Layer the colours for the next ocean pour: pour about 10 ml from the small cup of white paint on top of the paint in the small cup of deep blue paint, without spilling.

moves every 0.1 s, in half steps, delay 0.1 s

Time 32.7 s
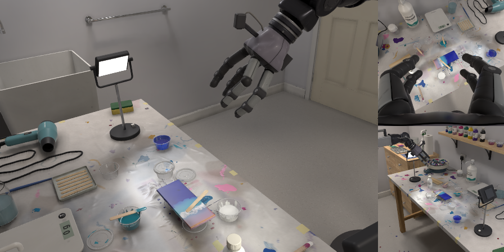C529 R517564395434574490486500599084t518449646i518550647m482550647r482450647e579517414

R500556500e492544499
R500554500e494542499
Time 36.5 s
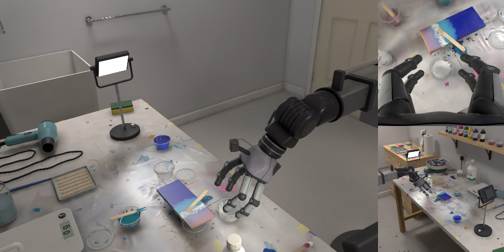C529 R517630395442581492486500599074t518456646i518546647m482546647r482454647e575580414

R498532498504500471500i500495500m500495500r500505500
R498528500502500471500t500504500i500495500m500495500r500505500
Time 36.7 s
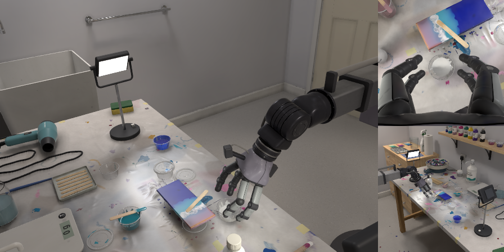C529 R517632395448585493486500599071t518456646i518544647m482544647r482456647e571580412

R498522500503500475500t500505500i500495500m500495500r500505500
R500514500504500481500t500505500i500495500m500495500r500505500
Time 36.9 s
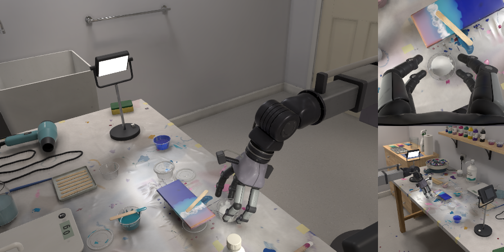C529 R517635394458590494486500599068t518457646i518541647m482541647r482459647e565580411

R500508498503500490500t500505500i500495500m500495500r500505500
R500504500499500496500t500505500i500495500m500495500r500505500
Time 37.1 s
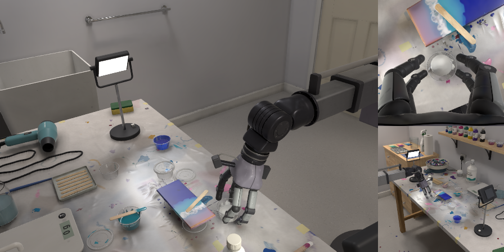C529 R518637394465594495486500599060t518461646i518537647m482537647r482463647e561580410

R500502502500500498500t500505500i500495500m500495500r500505500
Rt500505500i500495500m500495500r500505500
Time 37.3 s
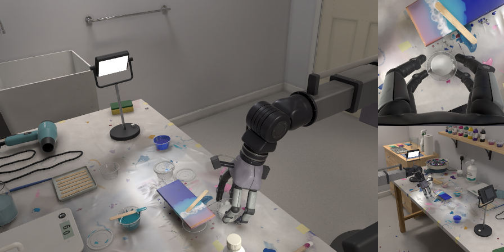C529 R518638394466594495486500599056t518464646i518535647m482535647r482465647e560580410

Rt500505500i500495500m500495500r500505500
Rt500505500i500495500m500495500r500505500
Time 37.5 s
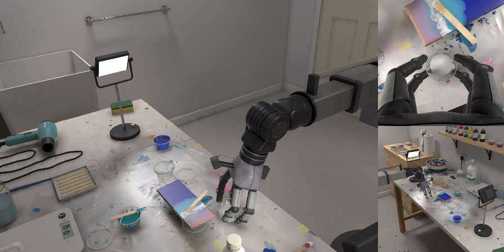C529 R518638395467594495486500599049t518467646i518532647m482532647r482468647e560580410

Rt500505500i500495500m500495500r500505500
Rt500499500i500499500m500495500r500505500
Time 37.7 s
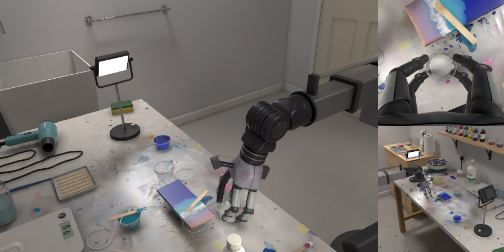C529 R518638395467594495486500599045t518470647i518530647m482529647r482471647e560580410

Rt500499500m500495500r500505500
Rt500502500i500497500m500498500r500502500
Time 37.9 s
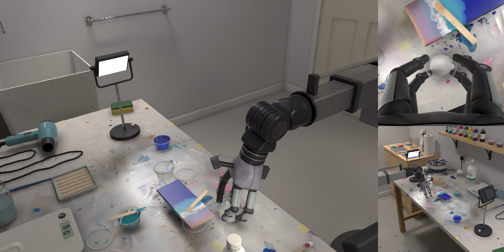C529 R518638395466594495486500599045t518469647i518530647m482527647r482472647e560580410

Rt500506499i500492498m500493498r500507498
Rt500507499i500491498
Rt500505499m500493498r500507498
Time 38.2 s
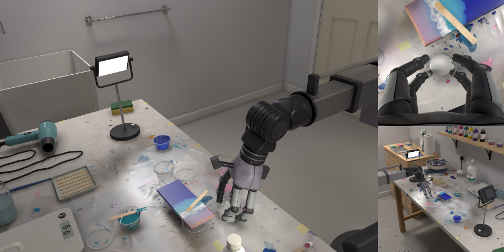C529 R518638395466594495486500599043t518471647i518529647m482526647r482473647e560580410

R500498500r500507498
R500488500e500490500
R500474500e500474500
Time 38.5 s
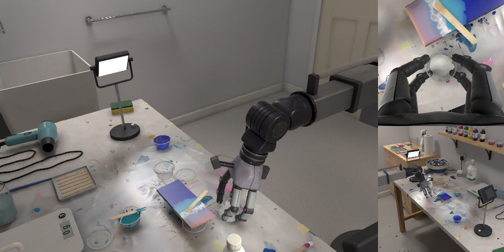C529 R518638395466594495486500599042t518471647i518529647m482526646r482474647e560580410

R500458500e502462500
R500450500e504458499
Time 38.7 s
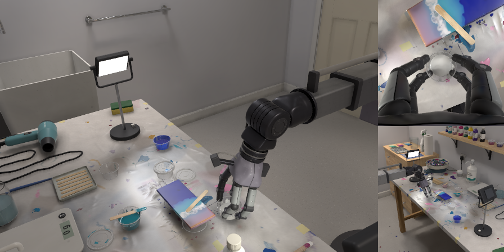C529 R518636395467594495486500599042t518471647i518529647m482526646r482474646e560577410

R500448500e504456501
R500454500e500456500
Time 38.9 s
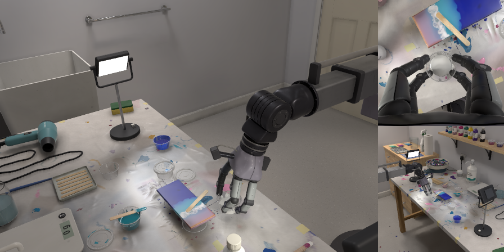C529 R518630395466594495486500599042t518471647i518529647m482526646r482474646e560572410

R500466500e496466499
hold
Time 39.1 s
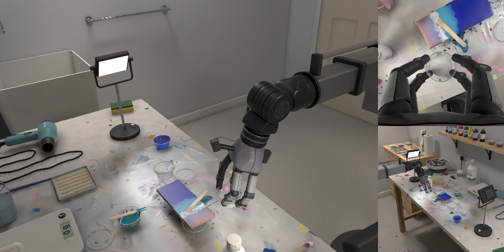C529 R518625394466594495486500599042t518471647i518529647m482526646r482474646e560567410

hold
R499502522500494500500
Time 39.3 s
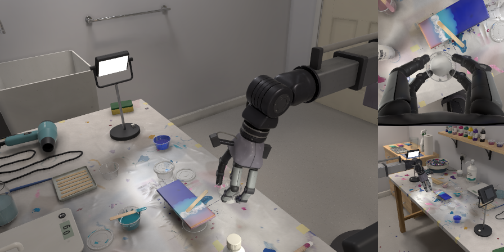C529 R518623395467594495486500599042t518471647i518529647m482526646r482474646e560565410

R496500551500488500500
R494500579500484500500
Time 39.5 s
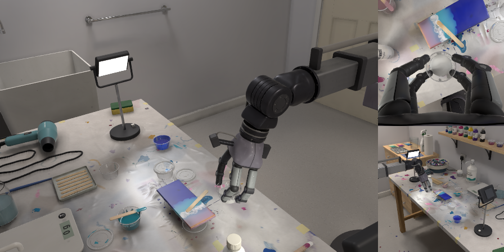C529 R517623396467594495484500599042t518471647i518529647m482526646r482474646e560565412

R490500598500478500500
R485500605500474500500
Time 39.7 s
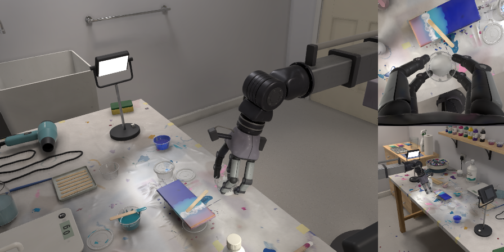C529 R517623405467594493478500598042t518471647i518529647m482526646r482474646e559565421

R479500607500474500500
R471500608500474500500
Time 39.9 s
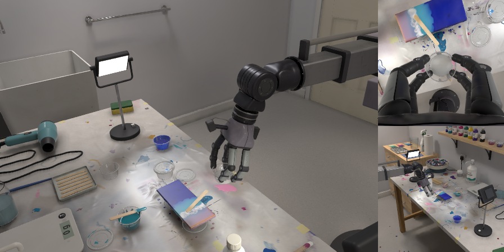C529 R516623416468594489468500595042t518471647i518529647m482526646r482474646e558565432

R467500605500474500500
R462500602502474500500
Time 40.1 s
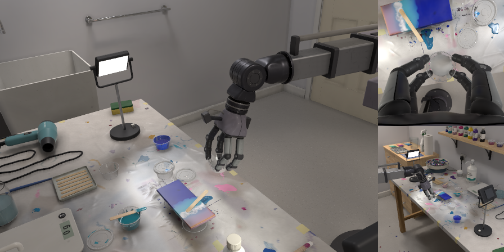C529 R513623428469594486459500591042t518471647i518529647m482526646r482474646e555565445

R458500598502474500500
R450502597502474500500
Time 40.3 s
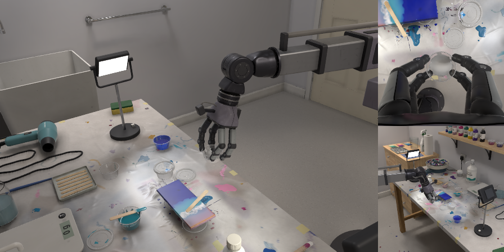C529 R509623439471594483450500587042t518471647i518529647m482526646r482474646e551565456

R445504594504474498500
R439508590507472493500
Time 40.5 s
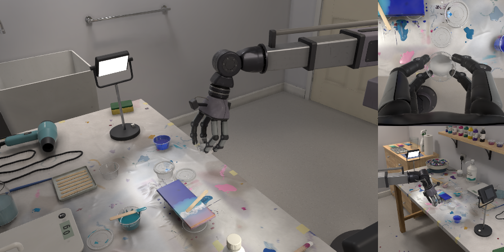C529 R504623450473594480442500581042t518471647i518529647m482526646r482474646e545565466

R436510585513474488500
R428512582516474484500
